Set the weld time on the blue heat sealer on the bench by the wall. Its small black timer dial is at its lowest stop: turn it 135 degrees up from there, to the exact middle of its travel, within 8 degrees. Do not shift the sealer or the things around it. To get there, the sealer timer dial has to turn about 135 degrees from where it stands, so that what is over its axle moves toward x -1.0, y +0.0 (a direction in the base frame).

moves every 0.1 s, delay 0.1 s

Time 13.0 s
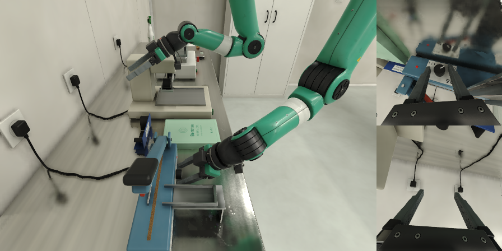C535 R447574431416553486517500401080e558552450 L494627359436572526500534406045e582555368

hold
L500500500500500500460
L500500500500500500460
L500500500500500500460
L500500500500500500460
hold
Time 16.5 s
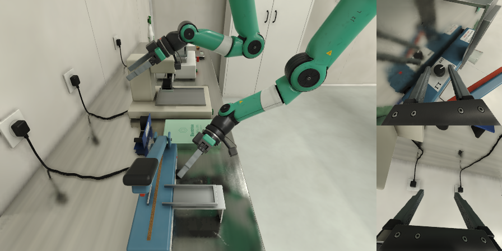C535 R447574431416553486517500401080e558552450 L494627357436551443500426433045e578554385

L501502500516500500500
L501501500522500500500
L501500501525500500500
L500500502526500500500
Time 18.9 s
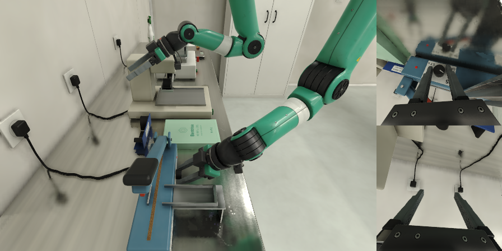C535 R447574431416553486517500401080e558552450 L494627359436572526500534406029e581555368

L500500499499500500500
L500501499492500500500
L500501499484500500500
L500501498477500500500
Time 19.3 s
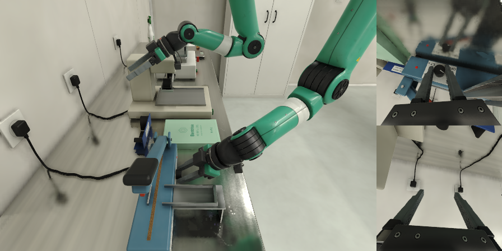C535 R447574431416553486517500401080e558552450 L494627359436573525500532405029e582555368

L500501498474500500500
L500501498474500500500
L501501498474500500500
L501501498474500500500
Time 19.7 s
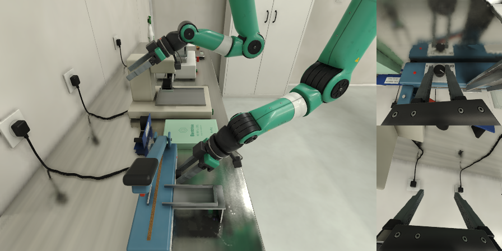C535 R447574431416553486517500401080e558552450 L494627359436577504500506400029e587557374

L501501498473500500500
L501501498474501500500
L501501498474501500500
L501501498474501499500
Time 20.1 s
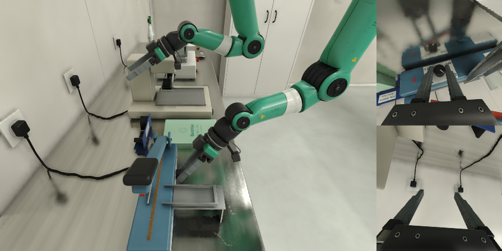C535 R447574431416553486517500401080e558552450 L494627358436575484501480402029e589557378

L501501498474501499500
L501501498474501499500
L501501498474500498500
L501501498473500498500
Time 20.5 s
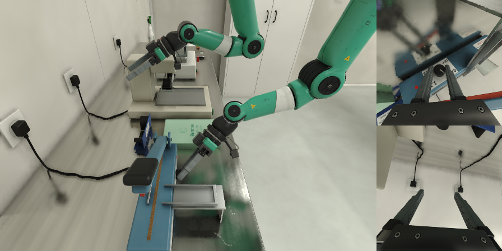C535 R447574431416553486517500401080e558552450 L494627358435565461501449414029e588557381

L501500498475500498500
L501500499482501499500
hold
hold
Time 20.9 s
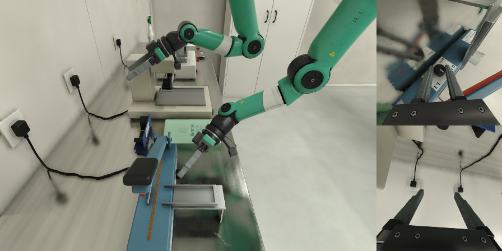C535 R447574431416553486517500401080e558552450 L494626357436552444501427431029e580555384

hold
L501501499499500499500
hold
hold
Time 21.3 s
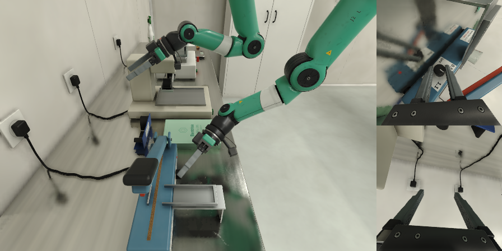C535 R447574431416553486517500401080e558552450 L494626357435551443500425433029e578554385

hold
L501501499500500499519
hold
hold
hold
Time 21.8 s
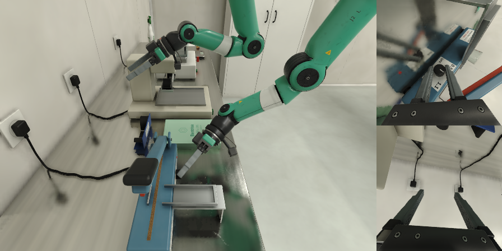C535 R447574431416553486517500401080e558552450 L494626357435550443500425434029e578554385

hold
hold
L505498502502500500500
L514494504506501501500
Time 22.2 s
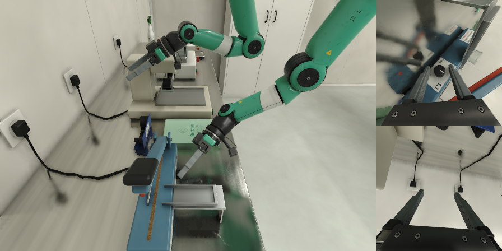C535 R447574431416553486517500401080e558552450 L494627357436551443500425434048e578554385

L527490507511502502500
L538485510516502503500
L544481512518503504500
L546478513520503505500
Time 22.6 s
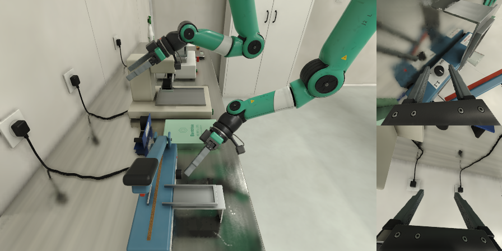C535 R447574431416553486517500401080e557552450 L499625358435555447500431428048e593558382

L544478512519503505500
L539480511517502504500
L529485509513502503500
L517491505
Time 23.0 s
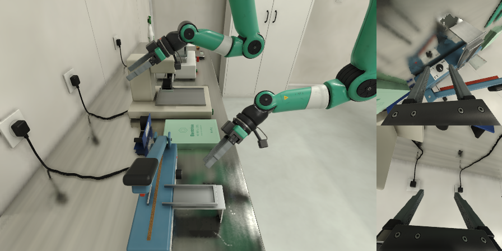C535 R447574430416553486517500401080e557552449 L516618363431562464500450414048e615558378

hold
hold
hold
hold
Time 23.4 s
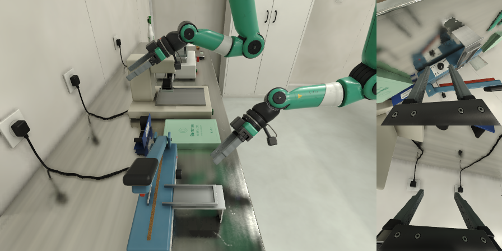C535 R447574431416553486517500401080e558552450 L520615364429563469500456410048e621557378

hold
hold
hold
hold
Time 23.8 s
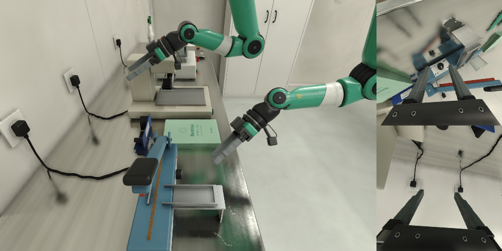C535 R447574431416553486517500401080e558552450 L520615364429563469500455410048e621557378

hold
hold
hold
hold
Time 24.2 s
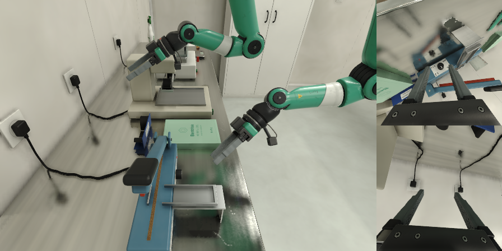C535 R447574431416553486517500401080e558552450 L520615364429563469500455410048e621557378

done
